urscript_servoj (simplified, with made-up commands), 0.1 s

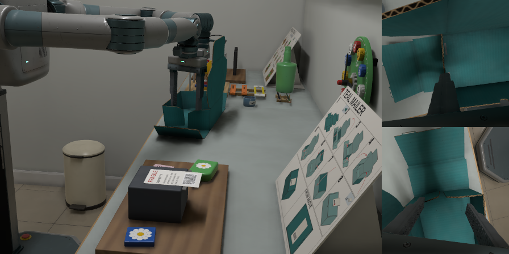R joints 89 2 -91 77 -90 89 8, 620 96 926, -1 0 -100, -92 39 0, 89. L joints 84 50 -83 95 -94 93 -139, 634 330 928, 0 0 -100, -8 -100 0, 0. Torso joints 685. Base. Camera 869 -1443 1332, -14 94 -30, 99 16 3
right: servoj([1.5605, 0.0335, -1.5937, 1.3435, -1.5738, 1.5498, 0.1366])
right: rq_move(77)
left: servoj([1.4629, 0.8661, -1.4402, 1.6615, -1.6364, 1.6250, -2.4339])
left: rq_move(255)
set_torso([0.685])
set_base([0.000, 0.000, 0.0000])

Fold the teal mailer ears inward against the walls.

right: servoj([1.5486, 0.0302, -1.5793, 1.2854, -1.5306, 1.5694, 0.0010])
right: rq_move(76)
left: servoj([1.4491, 0.8518, -1.4463, 1.6310, -1.6512, 1.6079, -2.4508])
set_base([0.000, 0.000, 0.0003])
